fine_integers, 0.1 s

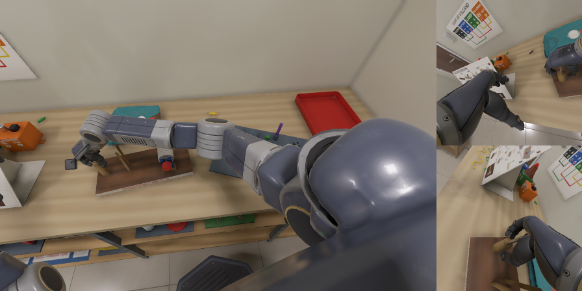R 625 99 95, 0 0 -100, 78 63 0, 37, tips 15 21 124, 23 72 125, 6 73 125, -10 40 66, -21 39 59. L 572 265 259, 0 0 -100, -100 0 0, 96, tips 15 12 123, 21 -106 124, 4 -106 125, -13 -107 122, -28 -104 102. Base. Camera 95 -42 674, 49 -34 -80, -57 -82 0
62494,9872,9537,13474,28350,4,3655,1511,2102,12384,2340,7228,12527,604,7285,12493,-1010,4030,6579,-2101,3919,5920,57196,26532,25871,22207,-22206,-26,9600,1504,1199,12309,2111,-10565,12424,400,-10619,12530,-1256,-10691,12154,-2815,-10436,10223,0,0,0

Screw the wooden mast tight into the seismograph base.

62463,9888,9530,13348,28466,8,3808,1509,1997,12394,2340,7329,12527,604,7368,12507,-1010,4030,6679,-2101,3919,6020,57194,26538,25872,22207,-22207,-36,9600,1501,1199,12308,2112,-10565,12424,400,-10619,12530,-1257,-10691,12154,-2816,-10436,10223,0,-2,-2
